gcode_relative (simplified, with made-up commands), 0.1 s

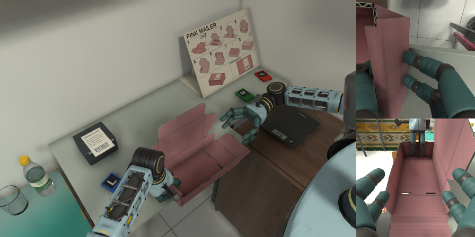R 400 -262 971, 12 96 -24, 99 -12 1, 88, tips 19 -48 131, 19 56 130, -19 47 131, -19 -48 132. L 443 43 879, -3 -17 -98, 5 98 -17, 2, tips 19 -9 126, 19 -28 131, -19 -30 131, -19 -12 125. Base. Camera 135 288 1639, 49 -49 -72, -72 -70 -1

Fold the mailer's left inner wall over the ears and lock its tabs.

T1 G91 G1 X3.0 Y18.3 Z-0.9 A0.8 B0.1 C0.0 S85.5
T1 M100 (index) 0.0 -3.6 1.7
T2 G91 G1 X0.1 Y0.2 Z-2.9 A-0.4 B0.2 C0.5 S0.0
